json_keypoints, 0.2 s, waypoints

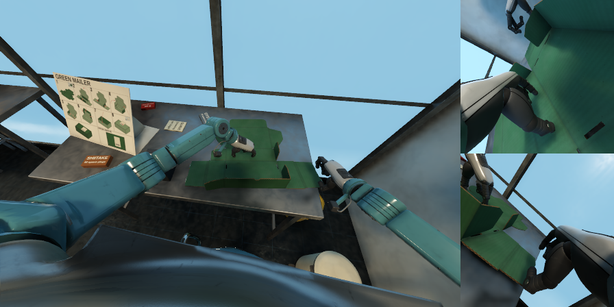R 460 -262 71, 34 15 -93, 91 21 36, 29, tips 16 16 107, 16 77 108, 6 43 74. L 534 33 23, 17 2 -99, -18 98 -1, 48, tips 15 -4 124, 15 -90 126, 6 -44 74. Base. Head 11 53. Camera 111 14 596, 59 11 -80, 19 -98 0
{"right": {"points": [419.5, -280.1, 182.4, 437.8, -267.6, 61.9, 482.1, -257.4, 79.6], "thumb": [16.2, 16.2, 106.8], "index": [16.0, 76.8, 107.7], "middle": [6.4, 43.3, 74.0]}, "left": {"points": [514.2, 30.2, 141.3, 528.5, 66.1, 22.7, 540.4, -0.7, 23.4], "thumb": [15.2, -3.9, 124.4], "index": [15.0, -89.9, 125.7], "middle": [6.1, -43.6, 74.4]}, "base": [0.0, 0.0, 0.000], "head": [0.191, 0.927]}

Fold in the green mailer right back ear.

{"right": {"points": [395.9, -291.7, 143.7, 422.0, -283.3, 24.3, 465.5, -271.7, 44.9], "thumb": [16.2, 16.1, 106.8], "index": [15.9, 76.7, 107.7], "middle": [5.6, 43.8, 74.0]}, "left": {"points": [518.0, 31.2, 130.8, 532.7, 67.6, 12.3, 544.9, -0.2, 13.0], "thumb": [14.7, -3.0, 124.1], "index": [14.9, -90.1, 125.7], "middle": [6.1, -43.6, 74.5]}}
